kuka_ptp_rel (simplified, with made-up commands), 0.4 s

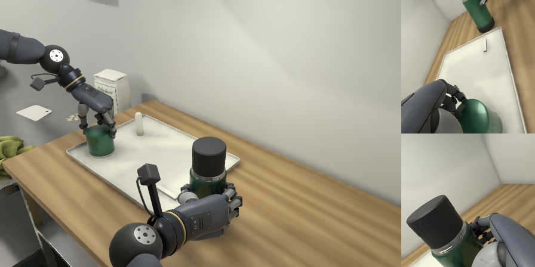R joints 25 27 -67 115 -31 -62 143, 510 19 104, 55 74 -39, 81 -58 5, 65, tips 21 9 125, 23 89 125, 5 88 125, -12 84 121, -28 84 109. L joints 86 87 -111 100 120 -40 -58, 440 414 68, 0 -1 -100, -64 77 -1, 46, tips 15 -3 125, 15 -85 125, 6 -44 72, -10 -40 64, -21 -39 58. Torso joints 679. Base. Camera 207 -353 533, 52 68 -52, 80 -60 2

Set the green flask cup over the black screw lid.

R: PTP_REL {A1 0.00, A2 0.05, A3 0.02, A4 -0.01, A5 0.02, A6 0.06, A7 0.03}
R: GRIP(49.7)
L: PTP_REL {A1 3.04, A2 -1.59, A3 2.59, A4 1.30, A5 -10.69, A6 0.92, A7 20.80}
L: GRIP(30.5)
L: SET_thumb({thumb_x 0.4, thumb_y -6.6, thumb_z -1.0})
L: SET_index({index_x 0.5, index_y 5.6, index_z -1.5})
L: SET_middle({middle_x 0.0, middle_y -0.1, middle_z -2.5})
L: SET_ring({ring_x 0.1, ring_y 0.0, ring_z -2.6})
L: SET_little({little_x 0.2, little_y -0.6, little_z -2.5})
